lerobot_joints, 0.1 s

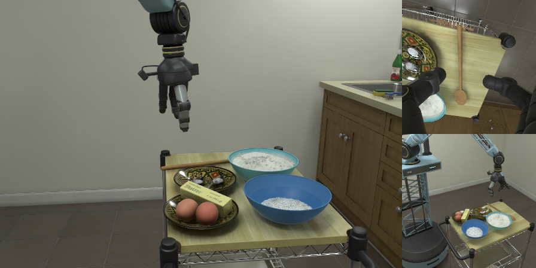R joints -33 46 10 90 -15 41 -44, 650 475 140, 8 0 -100, -8 100 0, 59, tips 0 -51 176, 30 119 162, 0 31 161, -30 119 162. Torso joints 660. Camera 517 -546 392, 18 94 -28, 98 -19 0
{"j1.pos": -32.9, "j2.pos": 46.2, "j3.pos": 10.1, "j4.pos": 90.1, "j5.pos": -15.2, "j6.pos": 41.4, "j7.pos": -43.6, "grip.pos": 39, "thumb_x.pos": 0.0, "thumb_y.pos": -50.7, "thumb_z.pos": 175.5, "index_x.pos": 30.3, "index_y.pos": 119.1, "index_z.pos": 161.8, "middle_x.pos": 0.0, "middle_y.pos": 31.5, "middle_z.pos": 160.8, "ring_x.pos": -30.3, "ring_y.pos": 119.1, "ring_z.pos": 161.8, "t1.pos": 660.2}

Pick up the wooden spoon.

{"j1.pos": -31.8, "j2.pos": 50.7, "j3.pos": 8.8, "j4.pos": 85.2, "j5.pos": -15.8, "j6.pos": 40.2, "j7.pos": -46.2, "grip.pos": 28, "thumb_x.pos": 0.0, "thumb_y.pos": -39.7, "thumb_z.pos": 161.5, "index_x.pos": 30.3, "index_y.pos": 124.3, "index_z.pos": 156.6, "middle_x.pos": 0.0, "middle_y.pos": 25.5, "middle_z.pos": 159.8, "ring_x.pos": -30.3, "ring_y.pos": 124.3, "ring_z.pos": 156.6, "t1.pos": 660.8}
